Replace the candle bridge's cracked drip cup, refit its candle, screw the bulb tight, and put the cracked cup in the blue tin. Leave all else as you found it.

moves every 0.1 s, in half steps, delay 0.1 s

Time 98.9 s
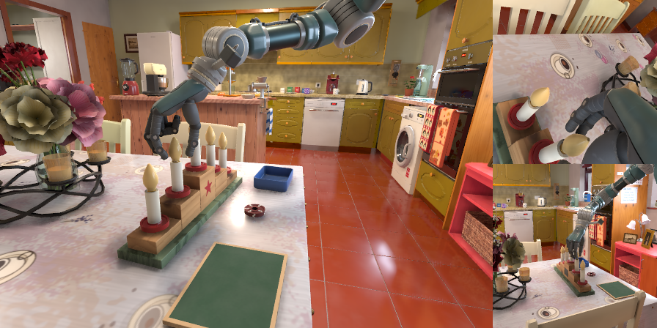C517 R468535372501600500409501459033t515523625i524570625m506571625r490541566l478539559e558465420

R498498500498430500500
R498496500498428500500
R500496498500426502500
R502496496500416502500
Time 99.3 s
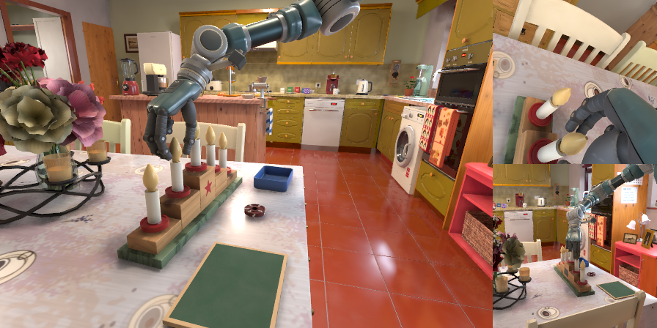C517 R467535373501600500434501425033t515523625i524570625m506571625r490541566l479539560e550457422

R502498494500402502500
R500498496498392500500
R502498496500390500500
R502498496500390500500
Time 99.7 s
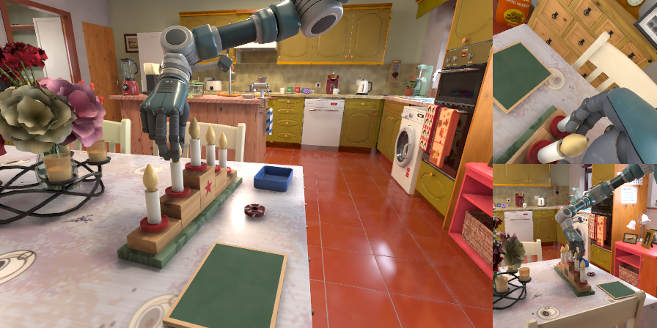C517 R467535373501600499504499400033t515523625i524570625m506571625r490541566l479539560e539460415

R502498496502390502500
R504498498502400500500e419480434
R504498498502418500500
R502498502502448500500
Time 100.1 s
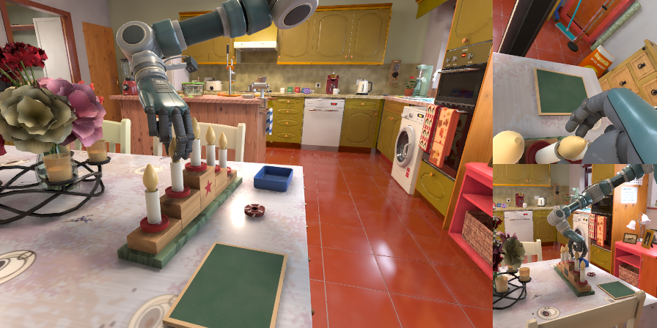C517 R467535373501600499569499427033t515523625i524570625m506571625r490541566l479539560e522458402

hold
R504500500502494500500
R504500498
hold
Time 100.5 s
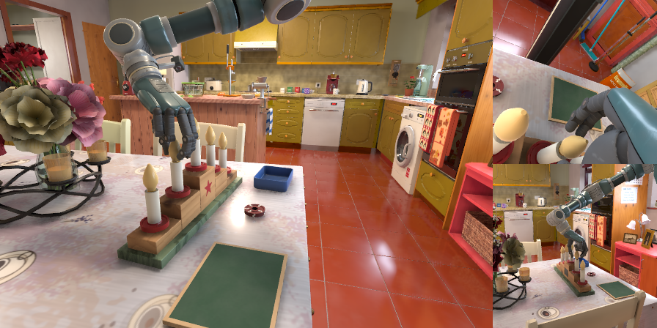C517 R467535373501600499580499440033t515523625i524570625m506571625r490541566l479539560e518456398

Rt500502500m500499500
R502498496500502500500t500506500i500496500m500495500
hold
R502500496500502500500t500505500m500495500
R502500496502504500500t500500499i500496500m500495500
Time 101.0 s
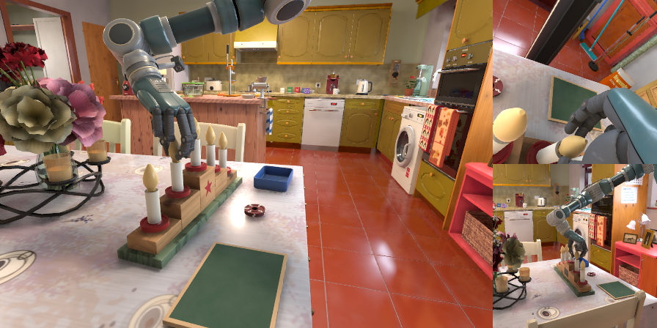C517 R467535373501600499579499439025t515527625i524567625m506566625r490541566l479539560e518457398

Rm500495500
R504500496500502500500t500499500i500496500m500495500
R502498498500520500500i500496500m500495500
R502498498500548500500i500496500m500501500e524502530
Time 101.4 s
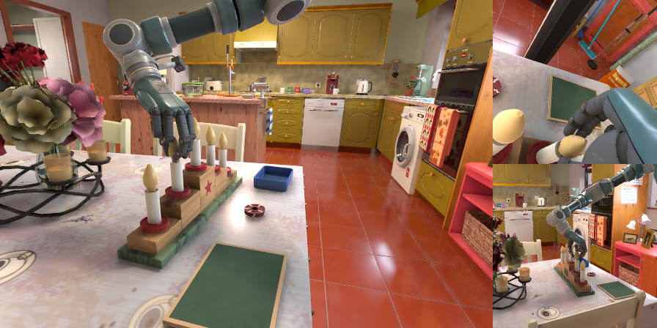C517 R467535372501600499578499437021t515526624i524563625m506561626r490541566l479539560e518457398

R502498500500576500500t500503499i500501500m500499499
R502498500500598500500t501509498i499499499m500496498r500500499l500500499
R502498500500610500500t502514496i499496498m500493497r500500497l500500497
R502498500500614500500t502514496i499493498m500493497l501500497e591502570
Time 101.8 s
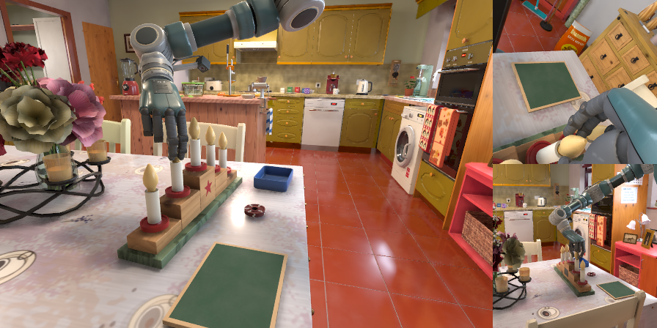C517 R467535372501600500541499409020t515527624i524562625m506561625r490541566l479539560e527458407

R504496500500612500500m500492497r500500497
R504496500500606500500t502513497r500500497l501501497
R504498498500598502500m499492497
R502496498500586502500r500500497l500500498
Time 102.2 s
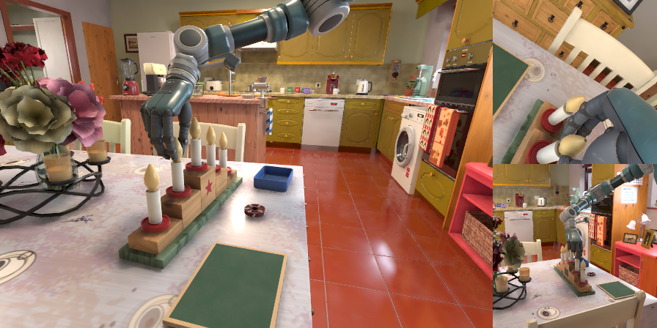C517 R467536373502600500457501410018t515528624i524562625m507561625r490541561l479540555e544458419

R502496498500578500500r500500497l500500498e539498517
R502498496500576500500e544526499
R504496494500578502500i499493498r500501497l500501498e557560480
R502496496500580502500e561584458
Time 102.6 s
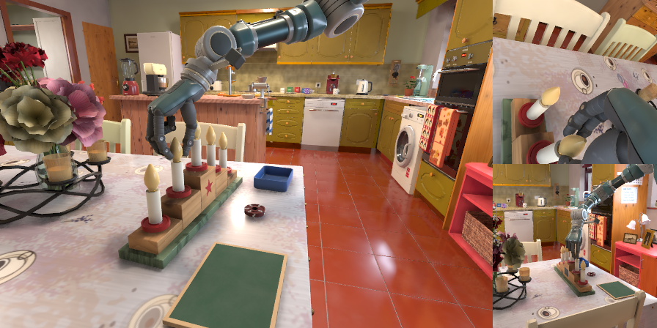C517 R467536373502600499416501446018t515528624i524562625m506560625r490540558l479540553e553458423

R502498498500588500500
R502498500502602500500r499501499l500501499
R500496500502604500500
R502496500502592502500
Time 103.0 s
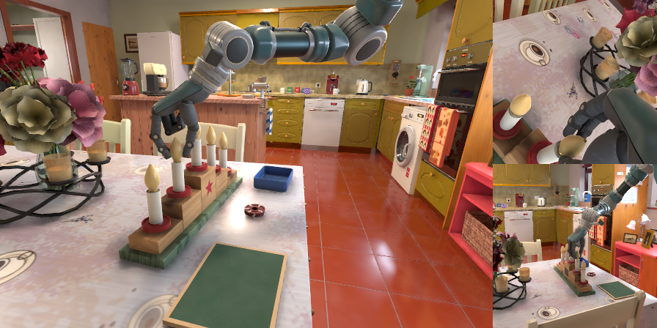C517 R467536373501600499400502507017t515528624i524561625m506560625r490542557l478541551e563475412

R502496498502562500500
R500496498502530500500
R500496498
hold
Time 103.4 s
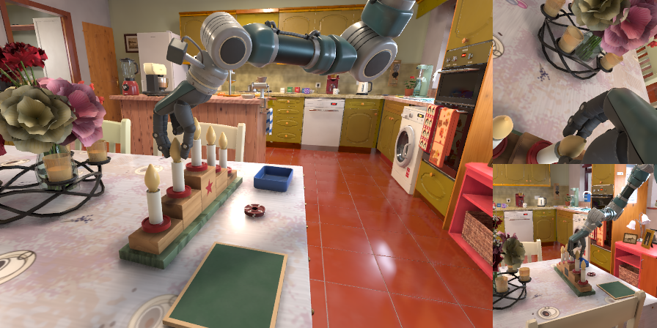C517 R467536373501600499409501542017t515528624i524561625m506560625r490542556l478541551e564485400

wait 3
R500494498
hold
hold
R500494498500514500500t502522493i498490497m500490496r500501500
R500494498500530500500t503529489i498486495m500486494
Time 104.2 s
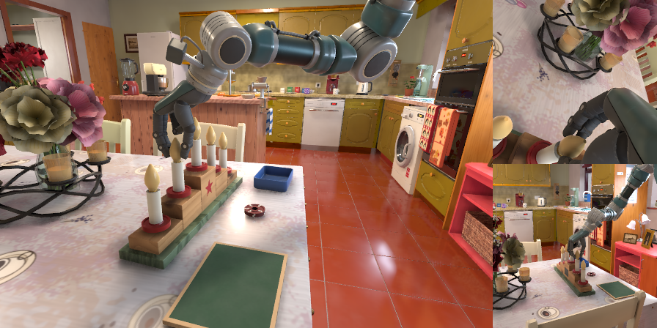C517 R467535373501600499409501542018t515528624i524561625m506559625r490542556l478541551e564485400

R500494498500544500500t503530488m499486493
R502494498500552500500t504532487i497485494m499484492
R502494498500556500500t504532488
R502494500502558500500
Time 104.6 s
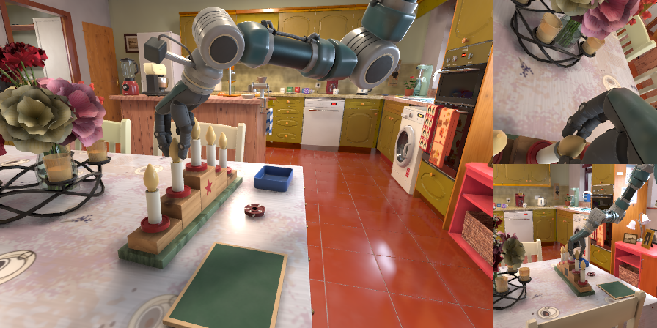C517 R467535373501600499421501561016t514529624i524560625m506559625r490543556l478541551e561489392

R504496498502558500500
R504496498500558500500
R504496500500556498500
R504496500500556498500
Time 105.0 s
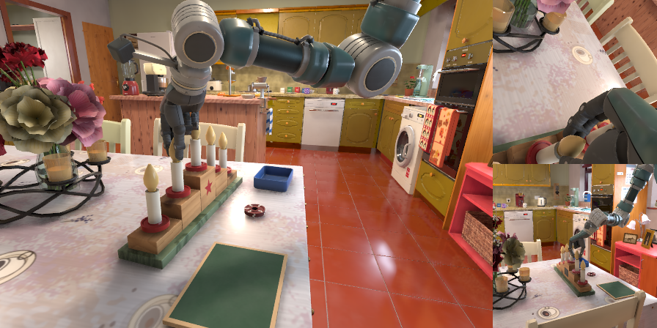C517 R467535373500600499456501590016t514528624i524560625m508559626r490543556l478541551e556493380

R504496500500548500500t506532487r500501499
R504496498500538500500
R506496498502522500500t511532487m497482491
hold
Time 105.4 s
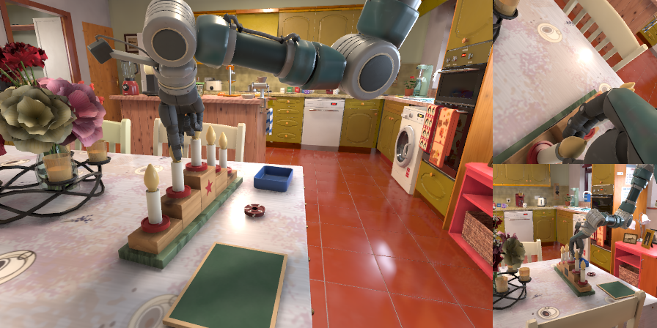C517 R467535373500600499488501599016t509529624i524559625m509560626r490543556l478541551e550494371

Rt514532487
R502496498
R502496498500504498500t514532487m496481490
R502496498500514500500e484496495
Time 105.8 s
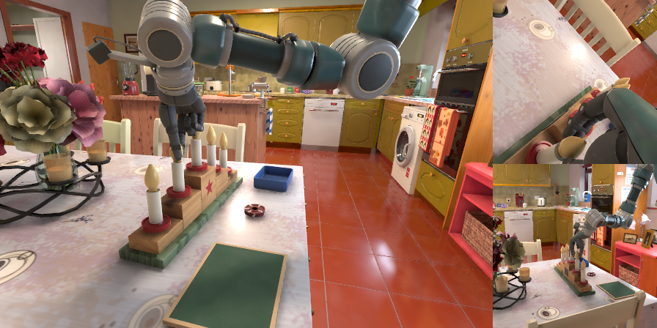C517 R467535373500600500491500600016t510528624i524559625m509560626r490543556l478541551e550494370

R502496498500528500500t515533487m495480490
R502496498500534500500
R502498498500534500500t517533486m498483491
R502496500500522500500i497484494m504494497
